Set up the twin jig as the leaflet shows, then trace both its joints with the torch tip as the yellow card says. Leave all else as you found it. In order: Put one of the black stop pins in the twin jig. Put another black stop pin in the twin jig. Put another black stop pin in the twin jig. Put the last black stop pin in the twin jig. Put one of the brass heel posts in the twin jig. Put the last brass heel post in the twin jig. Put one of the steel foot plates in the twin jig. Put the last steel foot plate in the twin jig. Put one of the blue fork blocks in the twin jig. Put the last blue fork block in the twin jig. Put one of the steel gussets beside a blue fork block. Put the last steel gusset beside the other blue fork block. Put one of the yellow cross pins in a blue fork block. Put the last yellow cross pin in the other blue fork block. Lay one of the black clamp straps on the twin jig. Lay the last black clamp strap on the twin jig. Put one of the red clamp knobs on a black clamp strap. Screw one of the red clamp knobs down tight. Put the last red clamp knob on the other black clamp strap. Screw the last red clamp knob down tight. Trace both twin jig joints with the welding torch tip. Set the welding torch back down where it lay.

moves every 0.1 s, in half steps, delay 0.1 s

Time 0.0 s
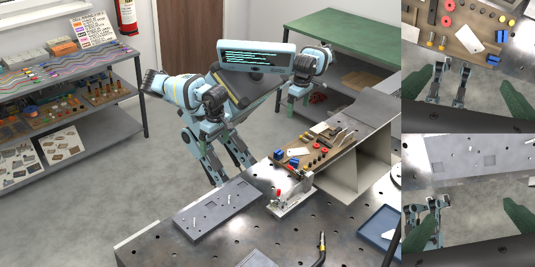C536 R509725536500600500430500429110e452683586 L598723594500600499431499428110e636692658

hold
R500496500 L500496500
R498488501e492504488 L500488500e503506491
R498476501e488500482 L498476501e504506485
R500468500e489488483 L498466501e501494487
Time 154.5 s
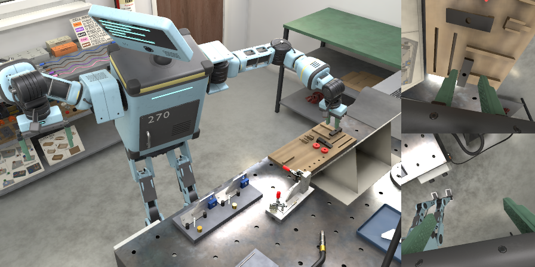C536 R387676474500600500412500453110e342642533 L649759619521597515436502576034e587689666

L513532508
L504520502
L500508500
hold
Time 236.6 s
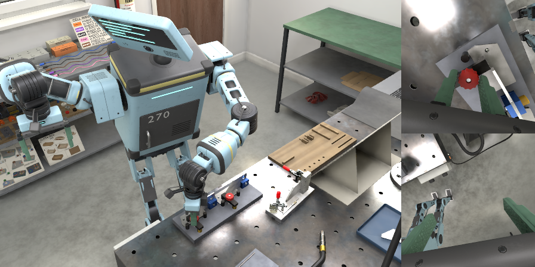C536 R387676473500600500412500453110e342642533 L491765485500600499499501600035e536699546

L500500500500392500500
L500502500500392500500e500502500
L502498499500392500500
L500498500500394500500
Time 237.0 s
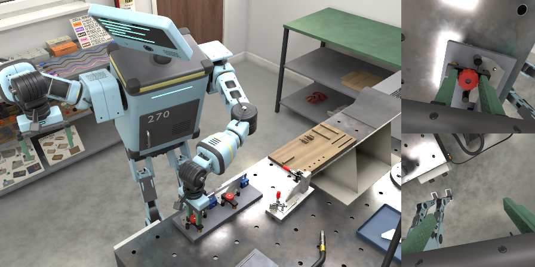C536 R387676473500600500412500453110e342642533 L491765485500600499426501567035e536699547

L500500500500392500500e500500500
L500500500500392500500
L500500500500392500500
L500500500498392501500e501502502
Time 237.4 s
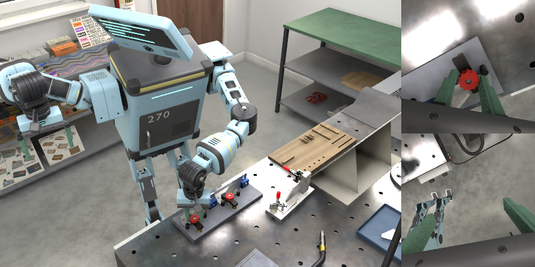C536 R387676473500600500412500453110e342642533 L491765485501600499400501492035e536699547

L500500500498392501500
L500500500501394502500
L500502500501392502500e500502500
L500500500500392500500
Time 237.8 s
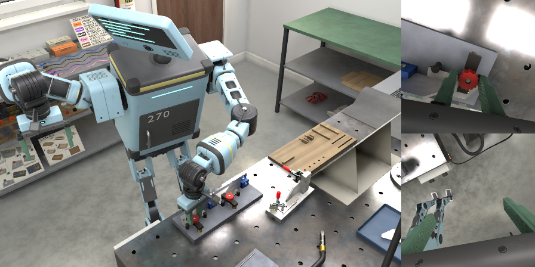C536 R387676474500600500412500453110e342642533 L491765485500600500437500422035e536701547

L500500500500394500500
L498500501500392500500e502504499
L500500500500408500500
L500500500500452500500
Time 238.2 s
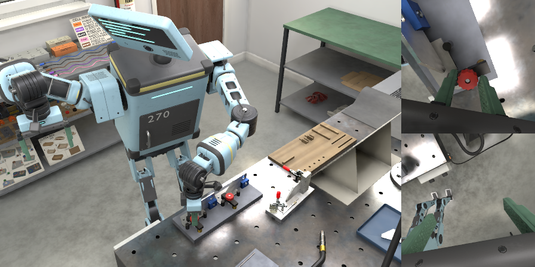C536 R387676474500600500412500453110e342642533 L491765485500600500515500401035e536701547

L500498500500486500500
hold
L500502500500500500465
hold
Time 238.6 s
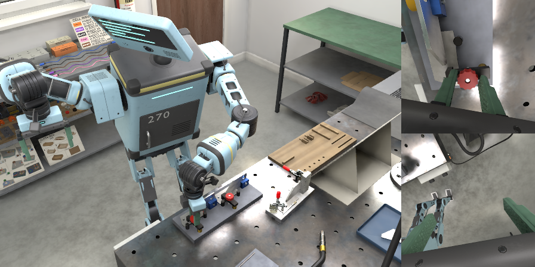C536 R387676474500600500412500453110e342642533 L491765485500600500536500407035e536701547

L500500500
hold
L500500500500518500500
L500500500499560498500
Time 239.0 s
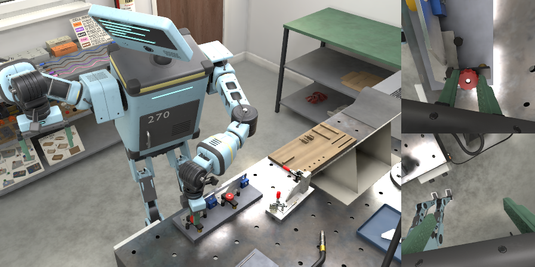C536 R387676474500600500412500453110e342642533 L491765485500600500536500407028e536701547

L500500500500594500500e500492500
L500500500500606500500
L500500500500608500500
L500500500500608500500e500494500
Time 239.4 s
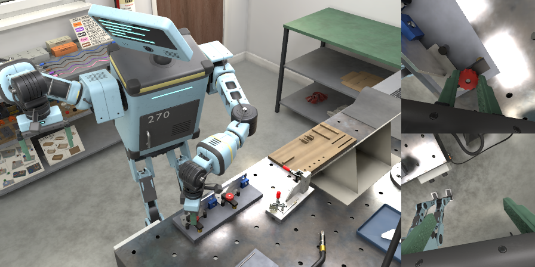C536 R387676474500600500412500453110e342642533 L491765485500600500476500403028e536701547

L500500500500608500500
L500500500500608500500
L500500500500608500500
L500500500500608500500e500494500
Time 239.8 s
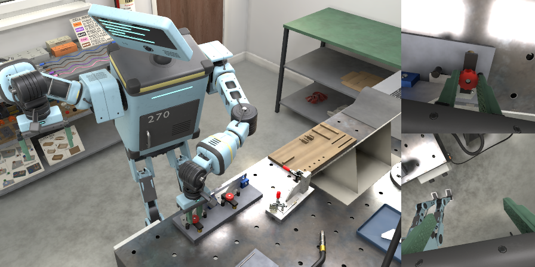C536 R387676473500600500412500453110e342642533 L491765485500600499413500451028e536700547

L500500500500608500500
L500500500500610500500
L502500499500608500500e502494499
L502500499500608500500
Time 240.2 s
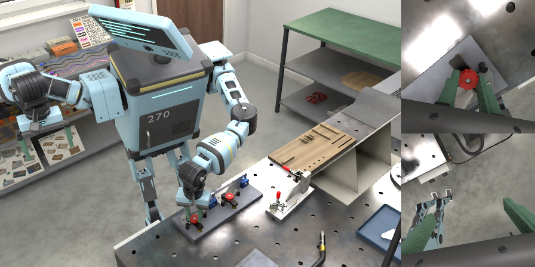C536 R387676473500600500412500453110e342642533 L491765485500600499405500530028e536700547

L502500499500608500500
L502500499500608500500
L502500499500608500500e500494500
L502500499500608500500
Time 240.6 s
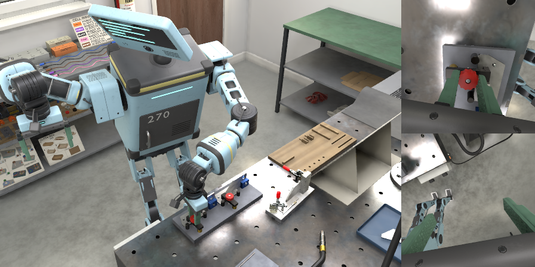C536 R387676474500600500412500453110e342642533 L491765485500600499457501590028e536699547

L502500499500606500500
L502500499500606500500e500496500
L502500499499608498500
L502500499499608498500
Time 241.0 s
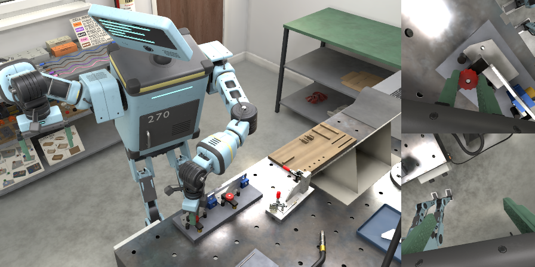C536 R387676474500600500412500453110e342642533 L491765485500600500537500593028e536699546

L502500499500610500500e500496500
L502500499500610500500
L502500499500608500500
L502500499500608500500e500496500
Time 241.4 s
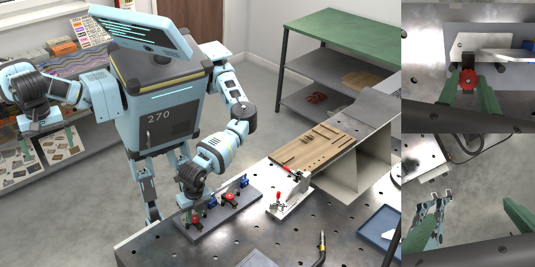C536 R387676474500600500412500453110e342642533 L491765485500600500593500536028e536698546

L502500499500590500500
L502500499500548500500
hold
L502500499500502500500
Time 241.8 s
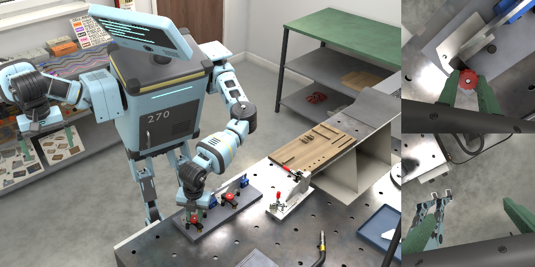C536 R387676474500600500412500453110e342642533 L491765485500600500597500476028e536698546

hold
hold
L502500499500500500510
L502500499500500500507
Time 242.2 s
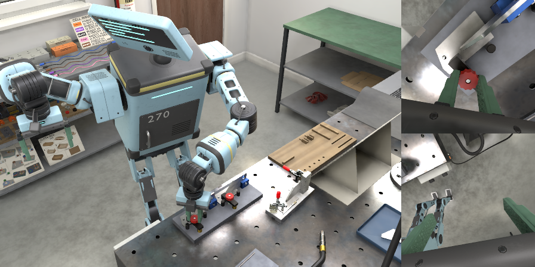C536 R387676474500600500412500453110e342642533 L491765485500600500597500474034e536698546

hold
hold
L498500501500482500500
L498500501500440500500
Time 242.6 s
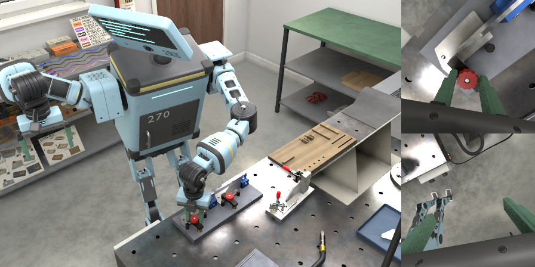C536 R387676473500600500412500453110e342642533 L491765485500600500597500476035e536698546

L500500500500406500500e502498499
L500500500500394500500
L500500500500392500500
L500500500500392500500
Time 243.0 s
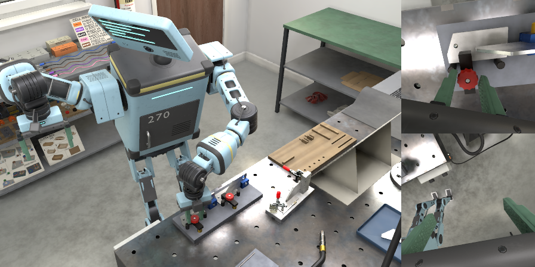C536 R387676473500600500412500453110e342642533 L491765485500600500590500544035e536698546

L500500500500392500500e498498501
L500500500500392500500
L499500498500392500500
L498502501500392500500e500502500
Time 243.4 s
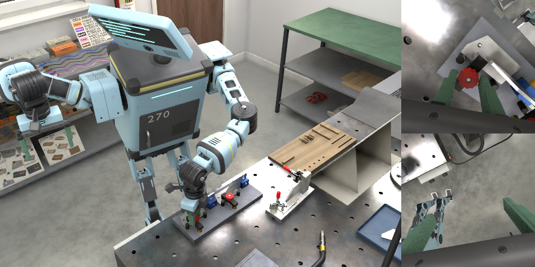C536 R387676474500600500412500453110e342642533 L491765485500600499520501598035e536699547

L500500500500392500500
L500500500500392500500
L500502500500392500500e500500500
L500498500500392500500
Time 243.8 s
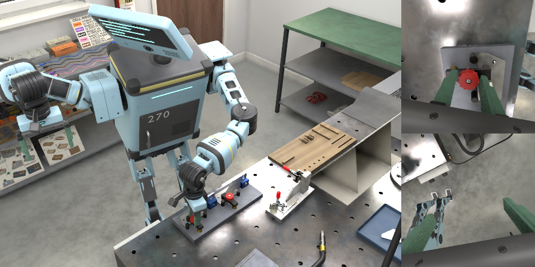C536 R387676474500600500412500453110e342642533 L491766485500600499450501587035e536699547

L500498500500392500500
L500500500500392500500e500500500
L500500500500392500500
L500500500500392500500
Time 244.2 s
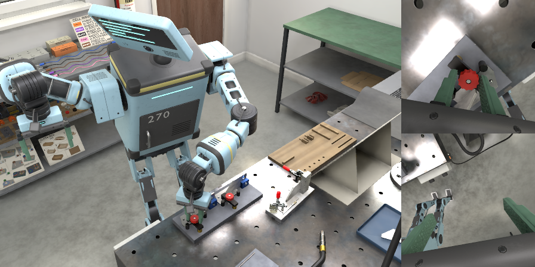C536 R387676473500600500412500453110e342642533 L491765485501600499403501523035e536699546

L500500500500392500500e501502502
L500500500498392501500
L500500500498394501500
L500500500501392502500e498500501
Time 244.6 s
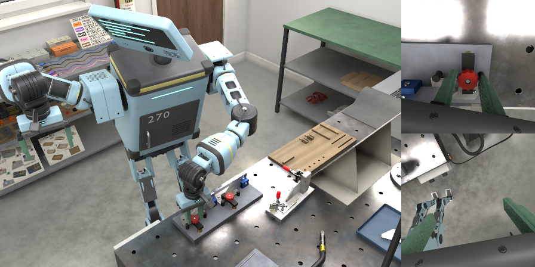C536 R387676473500600500412500453110e342642533 L491765485501600499417500444035e536700547

L500500500501392502500
L500500500500392500500
L500502500500392500500e500504500
L500500500500392500500
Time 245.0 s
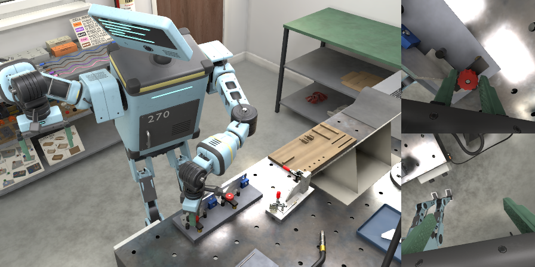C536 R387676473500600500412500453110e342642533 L491766485500600500484500401035e536701547

L500500500500408500500
L500500500500450500500
hold
hold
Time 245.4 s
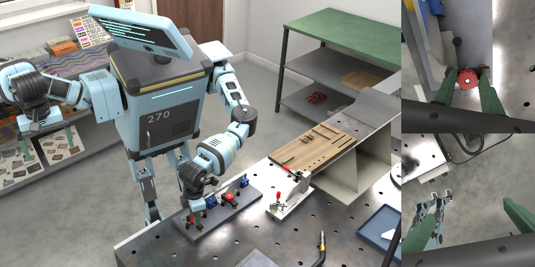C536 R387676474500600500412500453110e342642533 L491765485500600500536499407035e536702547

L500500500500502500465
hold
L500500500500500500500
hold
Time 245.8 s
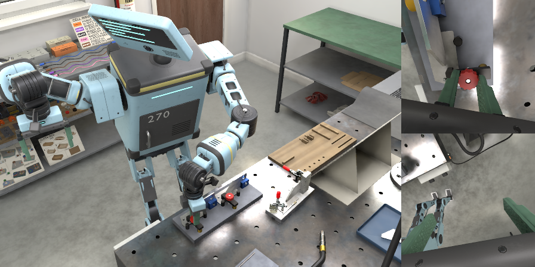C536 R387676474500600500412500453110e342642533 L491765485500600500535500406028e536702547

L500500500500516500500
L500500500500558500500e502492499
L500500500500594500500
L502500499500606500500
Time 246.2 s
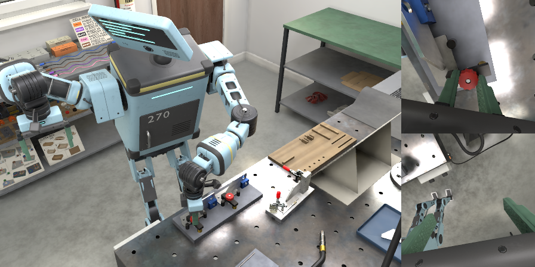C536 R387676473500600500412500453110e342642533 L491765485500600500507500400028e536701547

L502500499500608500500e500494500
L502500499500608500500
L500500500500608500500
L500500500500608500500e500494500
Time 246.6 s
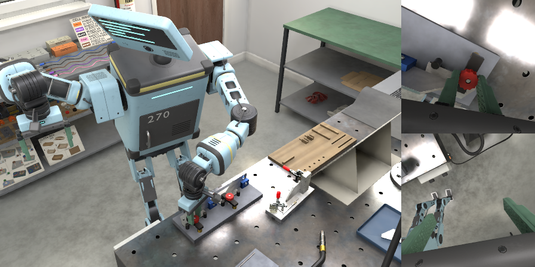C536 R387676474500600500412500453110e342642533 L491765485500600500432500427028e536700547

L500500500500608500500
L502500499500610500500
L502500499500608500500
L502500499500608500500e502494499
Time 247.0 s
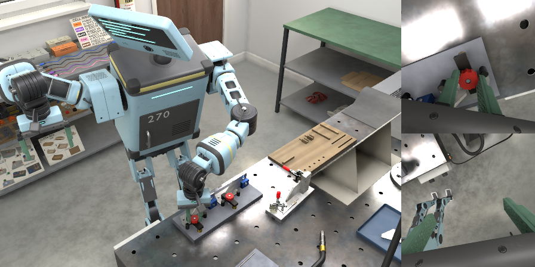C536 R387676474500600500412500453110e342642533 L491766485500600500400500500028e536700547

L500500500500608500500
L500500500500608500500
L500500500500608500500e500494500
L502500499500608500500
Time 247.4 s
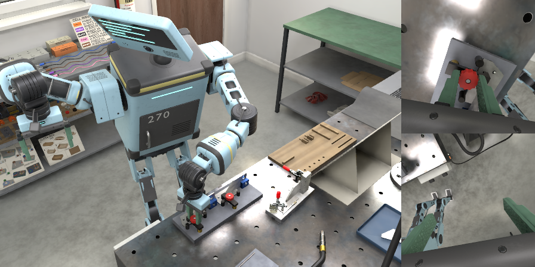C536 R387676473500600500412500453110e342642533 L491766485500600499432501573028e536700547

L502500499500608500500
L502500499500608500500
L500500500500608500500e500494500
L500500500500606500500
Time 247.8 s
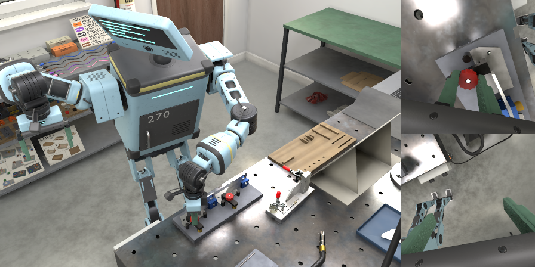C536 R387676474500600500412500453110e342642533 L491766485500600499507501600028e536699547

L500500500500608500500
L500500500500608500500e499496498
L502500499500608500500
L500500500500608500500
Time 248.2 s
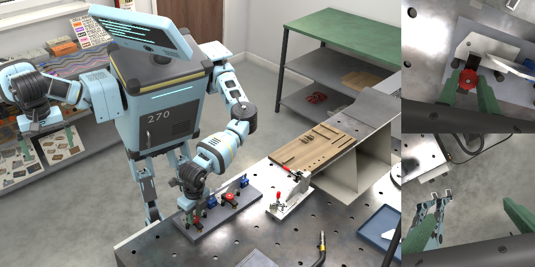C536 R387676474500600500412500453110e342642533 L491766485500600499578501563028e536698546

L502500499500608500500
L500500500500608500500e499494498
L500500500499592498500
L500500500499550498500
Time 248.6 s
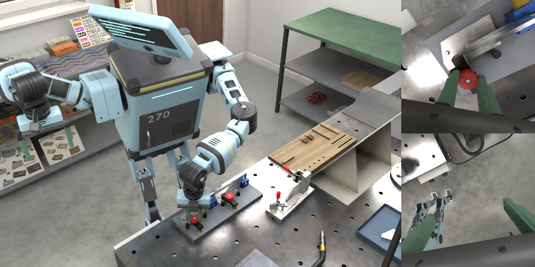C536 R387676474500600500412500453110e342642533 L491766485500600499599500488028e536698546

L500500500500514500500
hold
hold
L500500500500500500510
L500500500500500500507
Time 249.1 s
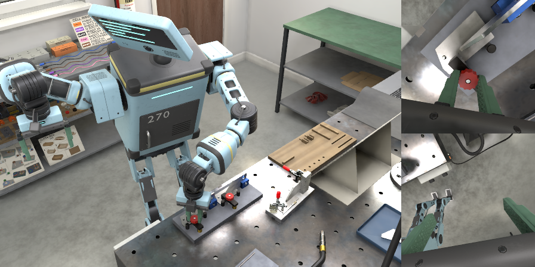C536 R387676474500600500412500453110e342642533 L491766485500600499597500475028e536698546

hold
hold
L500500500500482500500
L500500500500442500500
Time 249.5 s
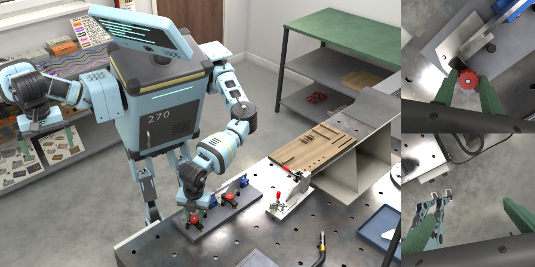C536 R387676473500600500412500453110e342642533 L491766485500600499597500476035e536698546

L500500500500408500500e500498500
L500500500500394500500
L500500500500390500500
L500502500500392500500e500500500
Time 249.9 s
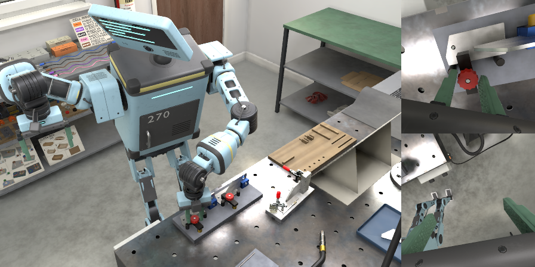C536 R387676474500600500412500453110e342642533 L491766485500600499594500534035e536698546

L500500500500392500500
L500498500500392500500
L500500500500392500500
L500502500500392500500e497498499
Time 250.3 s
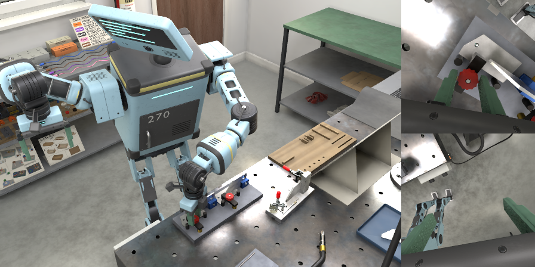C536 R387676473500600500412500453110e342642533 L491766485500600499539501592035e536699547

L500500500500392500500
L500498500500392500500
L500502500501394502500e500502500
L500500500500392500500
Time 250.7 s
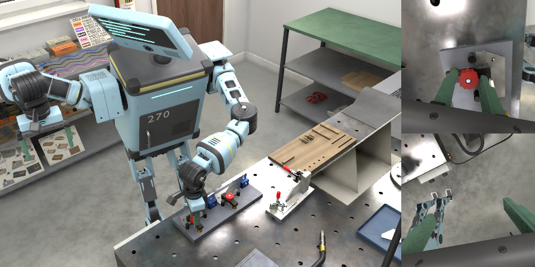C536 R387676474500600500412500453110e342642533 L491766485501600499459501591035e536699547

L500500500500392500500
L500500500500392500500
L502500499500392500500e500500500
L500500500500392500500
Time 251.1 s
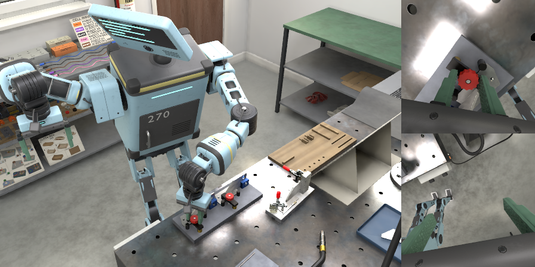C536 R387676474500600500412500453110e342642533 L491766485501600499406501533035e536700547

L500500500500392500500
L500500500498392501500e503500501
L500500500498392501500
L500500500500392500500
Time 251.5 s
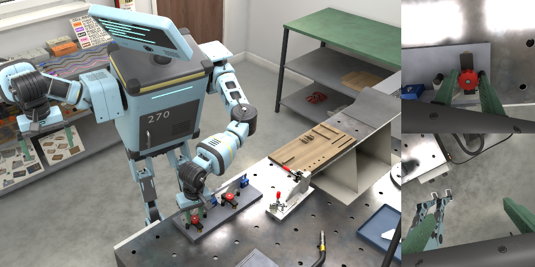C536 R387676473500600500412500453110e342642533 L491766485501600499412500453035e536700547

L500500500501392502500e500502500
L500500500500392500500
L500500500500392500500
L498500501500392500500e500504500
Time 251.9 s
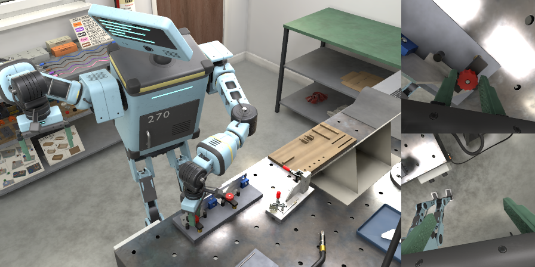C536 R387676473500600500412500453110e342642533 L491766485501600499474500403035e536701547

L500500500500410500500
L500500500500452500500
L500500500500486500500
hold
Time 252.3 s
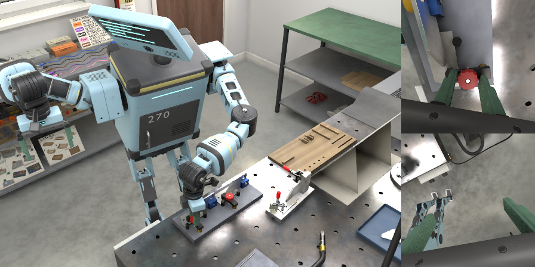C536 R387676473500600500412500453110e342642533 L491766485500600500535500406035e536702547

L500500500500500500465
hold
hold
hold
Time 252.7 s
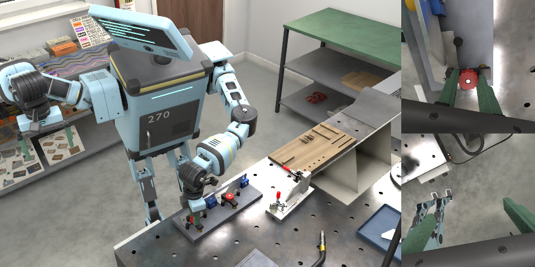C536 R387676474500600500412500453110e342642533 L491766485500600500536500407029e536702547

L500500500498516501500
L500500500500556500500
L500500500500590500500e500492500
L500500500500602500500
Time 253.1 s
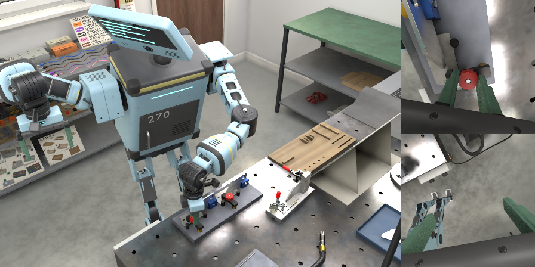C536 R387676473500600500412500453110e342642533 L491766485500600500517500402029e536702547

L500500500500602500500
L500500500500602500500
L500500500500604500500e500492500
L500500500500604500500
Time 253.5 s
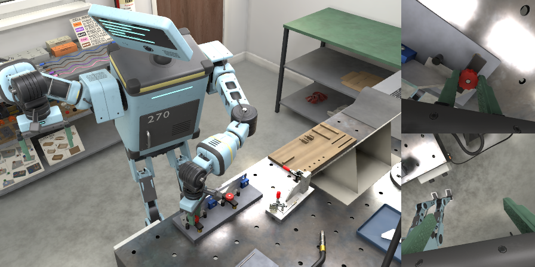C536 R387676473500600500412500453110e342642533 L491766485500600500444500417029e536701547

L500500500500602500500
L500500500500602500500
L500500500500604500500e502494499
L500500500500602500500
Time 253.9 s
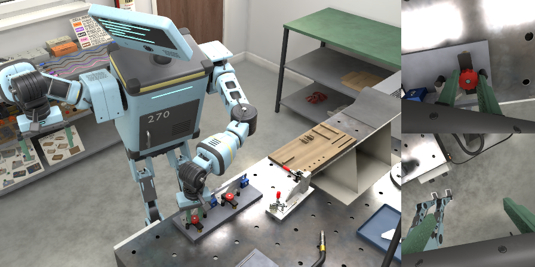C536 R387676473500600500412500453110e342642533 L491766485500600500402500481029e536700547

L500500500500602500500
L500500500500604500500e500496500
L500500500500602500500
L500500500500604500500
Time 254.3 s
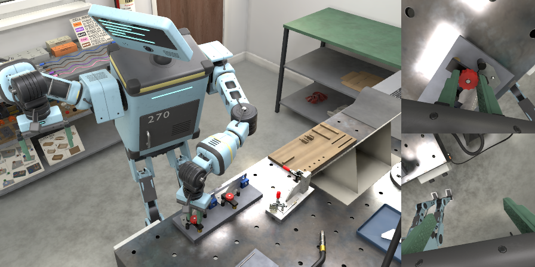C536 R387676473500600500412500453110e342642533 L491766485500600499417501555029e536699546

L500500500500604500500e500496500
L500500500500602500500
L500500500500602500500
L500500500500602500500e500496500
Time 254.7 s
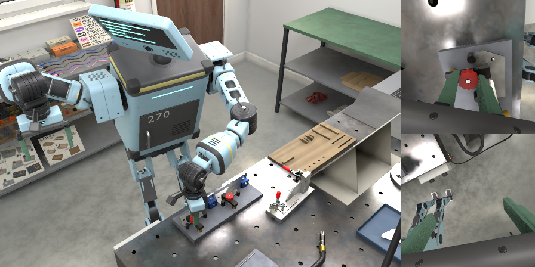C536 R387676473500600500412500453110e342642533 L491766485500600499489501599029e536699547

L500500500500604500500
L500500500500604500500
L500500500500604500500e500498500
L500500500500602500500
